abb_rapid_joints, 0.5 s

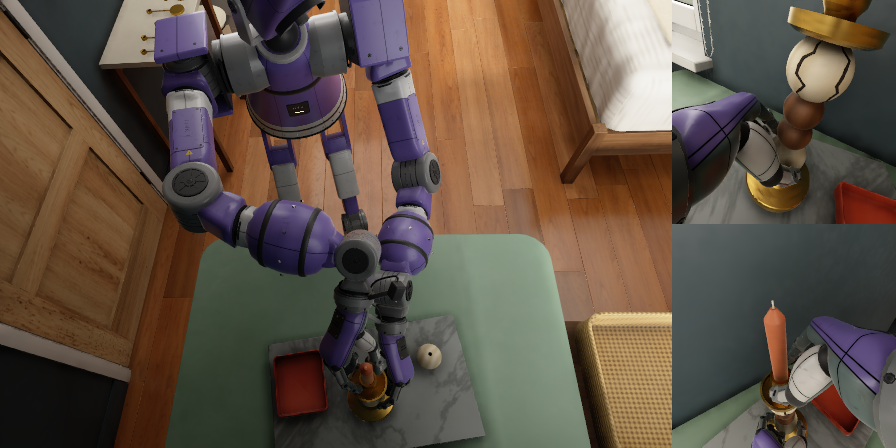R joints 118 6 -97 69 -134 84 -39, 690 19 1041, 50 28 -82, 49 -87 0, 17, tips 15 24 125, 15 69 126, 6 43 72, -10 40 65. L joints 62 10 -34 72 12 -45 78, 691 25 862, 34 -63 -70, -88 -47 0, 29, tips 15 -17 125, 16 -77 125, 7 -45 63, -10 -43 56. Torso joints 437. Base. Camera 813 16 1828, -48 1 -88, 19 98 -9
T_ROB_R: MoveAbsJ [118.2,5.6,-96.7,69.2,-134.4,84.0,-39.0], vmax, fine, tool0;
T_ROB_R: g_MoveTo 16.6;
T_ROB_R: Set_thumb [15.1,24.5,124.6];
T_ROB_R: Set_index [15.1,69.0,125.9];
T_ROB_R: Set_middle [6.3,43.2,72.5];
T_ROB_R: Set_ring [-9.8,40.2,65.0];
T_ROB_L: MoveAbsJ [62.3,10.5,-34.3,72.1,12.2,-44.7,77.8], vmax, fine, tool0;
T_ROB_L: g_MoveTo 28.9;
T_ROB_L: Set_thumb [15.2,-17.1,124.5];
T_ROB_L: Set_index [15.7,-77.2,125.2];
T_ROB_L: Set_middle [6.5,-44.8,62.9];
T_ROB_L: Set_ring [-9.9,-43.2,55.9];
Set_torso [437.0];
Set_base [0.0,0.0,0.0];

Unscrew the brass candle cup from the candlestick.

T_ROB_R: MoveAbsJ [117.5,-4.8,-96.5,54.0,-132.6,93.2,-32.6], vmax, fine, tool0;
T_ROB_R: g_MoveTo 0.0;
T_ROB_R: Set_thumb [16.0,39.3,121.2];
T_ROB_R: Set_index [16.6,53.8,122.1];
T_ROB_R: Set_middle [6.0,43.3,71.5];
T_ROB_R: Set_ring [-9.8,40.2,63.5];
T_ROB_L: MoveAbsJ [62.3,10.3,-34.5,71.4,12.0,-44.4,77.8], vmax, fine, tool0;
T_ROB_L: g_MoveTo 14.0;
T_ROB_L: Set_thumb [13.7,-43.2,118.5];
T_ROB_L: Set_index [17.5,-51.8,119.5];
T_ROB_L: Set_middle [6.5,-44.9,62.9];
T_ROB_L: Set_ring [-9.9,-43.3,55.9];
